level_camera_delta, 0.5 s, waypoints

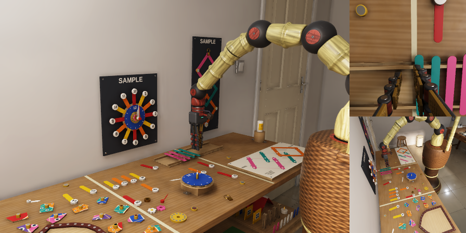R 123 469 1480, 2 100 0, -71 1 -71, 22. Base. Camera 527, 0 21 98, 100 -1 0

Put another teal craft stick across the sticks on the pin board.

R461507502500501502500 B500500500
